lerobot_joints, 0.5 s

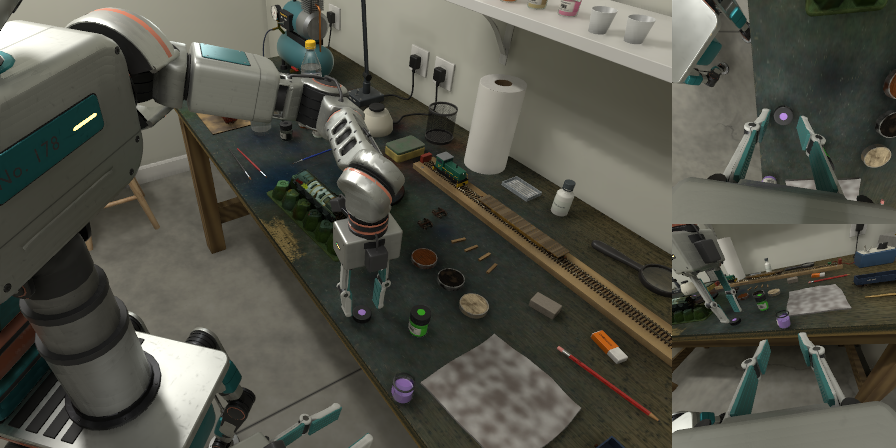R joints 10 10 -1 113 -142 84 -72, 572 -118 54, 49 79 -36, 85 -53 0, 50. L joints 75 28 -76 97 -146 120 149, 545 136 41, 0 0 -100, 83 55 0, 48. Torso joints 255. Camera 642 -446 706, -19 75 -64, 97 25 0
{"right_j1.pos": 10.0, "right_j2.pos": 9.8, "right_j3.pos": -1.4, "right_j4.pos": 113.0, "right_j5.pos": -141.6, "right_j6.pos": 84.1, "right_j7.pos": -71.8, "right_grip.pos": 35, "left_j1.pos": 75.4, "left_j2.pos": 27.7, "left_j3.pos": -76.0, "left_j4.pos": 97.3, "left_j5.pos": -146.1, "left_j6.pos": 119.9, "left_j7.pos": 149.4, "left_grip.pos": 33, "t1.pos": 255.0}

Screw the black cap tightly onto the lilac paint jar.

{"right_j1.pos": 10.0, "right_j2.pos": 9.8, "right_j3.pos": -1.4, "right_j4.pos": 113.0, "right_j5.pos": -141.6, "right_j6.pos": 84.1, "right_j7.pos": -71.8, "right_grip.pos": 35, "left_j1.pos": 73.7, "left_j2.pos": 27.6, "left_j3.pos": -76.3, "left_j4.pos": 96.9, "left_j5.pos": -146.9, "left_j6.pos": 118.3, "left_j7.pos": 149.9, "left_grip.pos": 33, "t1.pos": 254.9}
